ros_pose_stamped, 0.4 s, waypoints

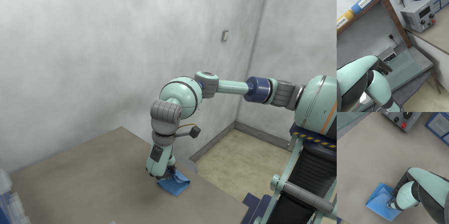R 610 -358 938, -54 0 -84, 84 0 -54, 0, tips 15 37 126, 18 52 126, 6 45 63, -10 44 55. L 497 101 1059, 0 0 -100, -100 0 0, 96, tips 15 12 123, 21 -106 124, 4 -106 125, -13 -107 122. Camera 937 -99 1374, -67 -58 -46, -67 74 4
right_pose: {position: {x: 0.6101, y: -0.3584, z: 0.9377}, orientation: {x: -0.680, y: -0.678, z: 0.198, w: 0.197}}
right_gripper: {position: 0.0000}
right_thumb: {thumb_x: 0.0148, thumb_y: 0.0375, thumb_z: 0.1256}
right_index: {index_x: 0.0176, index_y: 0.0517, index_z: 0.1258}
right_middle: {middle_x: 0.0062, middle_y: 0.0447, middle_z: 0.0626}
right_ring: {ring_x: -0.0104, ring_y: 0.0435, ring_z: 0.0554}
left_pose: {position: {x: 0.4975, y: 0.1005, z: 1.0585}, orientation: {x: -0.707, y: 0.707, z: 0.000, w: 0.001}}
left_gripper: {position: 0.0960}
left_thumb: {thumb_x: 0.0150, thumb_y: 0.0120, thumb_z: 0.1231}
left_index: {index_x: 0.0211, index_y: -0.1056, index_z: 0.1242}
left_middle: {middle_x: 0.0040, middle_y: -0.1062, middle_z: 0.1253}
left_ring: {ring_x: -0.0126, ring_y: -0.1069, ring_z: 0.1215}

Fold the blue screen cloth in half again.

right_pose: {position: {x: 0.6234, y: -0.3581, z: 0.9212}, orientation: {x: -0.663, y: -0.660, z: 0.253, w: 0.246}}
right_thumb: {thumb_x: 0.0159, thumb_y: 0.0499, thumb_z: 0.1217}
right_index: {index_x: 0.0182, index_y: 0.0411, index_z: 0.1220}
right_ring: {ring_x: -0.0104, ring_y: 0.0436, ring_z: 0.0554}
left_pose: {position: {x: 0.4974, y: 0.1005, z: 1.0585}, orientation: {x: -0.707, y: 0.707, z: 0.000, w: 0.000}}
